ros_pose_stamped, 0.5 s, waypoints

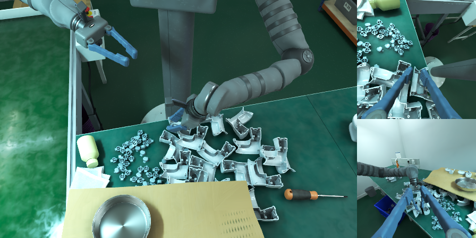R 399 -77 318, 40 89 -23, 91 -41 1, 23. L 446 60 66, -17 -49 -85, -99 8 15, 23. Camera 980 165 872, -57 -9 -82, -16 99 0
right_pose: {position: {x: 0.3988, y: -0.0773, z: 0.3177}, orientation: {x: -0.657, y: -0.427, z: -0.524, w: 0.334}}
right_gripper: {position: 0.0226}
left_pose: {position: {x: 0.4461, y: 0.0600, z: 0.0661}, orientation: {x: 0.667, y: -0.694, z: 0.124, w: 0.241}}
left_gripper: {position: 0.0227}

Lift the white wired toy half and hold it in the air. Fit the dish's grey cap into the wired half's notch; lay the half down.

left_pose: {position: {x: 0.4552, y: 0.0789, z: 0.1718}, orientation: {x: 0.667, y: -0.694, z: 0.123, w: 0.242}}
